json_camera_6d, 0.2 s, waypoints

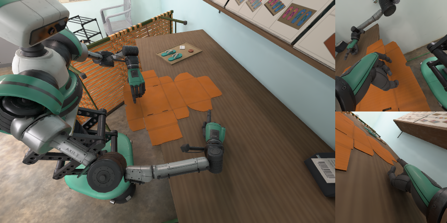R 188 98 687, 16 23 96, 19 -96 20, 0, tips 39 83 86, 27 144 97, 6 40 64, -9 38 58, -21 38 54. L -179 -86 796, -9 73 67, -35 -66 67, 42, tips 15 -16 125, 21 -95 126, 4 -50 125, -13 -58 122, -28 -58 110. Base. Camera 1369, -4 -66 -75
{"right": {"position": [0.188, 0.098, 0.687], "rotation": [-0.968, -0.154, 0.199, 0.194, -0.961, 0.196], "gripper": 0.000, "thumb": [0.039, 0.083, 0.086], "index": [0.027, 0.144, 0.097], "middle": [0.006, 0.040, 0.064], "ring": [-0.009, 0.038, 0.058], "little": [-0.021, 0.038, 0.054]}, "left": {"position": [-0.179, -0.086, 0.796], "rotation": [-0.934, 0.175, -0.310, -0.346, -0.656, 0.671], "gripper": 0.042, "thumb": [0.015, -0.016, 0.125], "index": [0.021, -0.095, 0.126], "middle": [0.004, -0.050, 0.125], "ring": [-0.013, -0.058, 0.122], "little": [-0.028, -0.058, 0.110]}, "base": [0.000, 0.000, 0.000]}

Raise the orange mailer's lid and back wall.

{"right": {"position": [0.188, 0.099, 0.688], "rotation": [-0.967, -0.156, 0.201, 0.197, -0.960, 0.201], "gripper": 0.000, "thumb": [0.040, 0.083, 0.085], "index": [0.027, 0.144, 0.097], "middle": [0.006, 0.040, 0.064], "ring": [-0.010, 0.038, 0.058], "little": [-0.021, 0.038, 0.055]}, "left": {"position": [-0.182, -0.071, 0.787], "rotation": [-0.962, 0.116, -0.247, -0.261, -0.651, 0.712], "gripper": 0.034, "thumb": [0.015, -0.023, 0.125], "index": [0.021, -0.091, 0.125], "middle": [0.004, -0.050, 0.125], "ring": [-0.013, -0.053, 0.122], "little": [-0.027, -0.053, 0.109]}, "base": [0.000, 0.000, 0.000]}
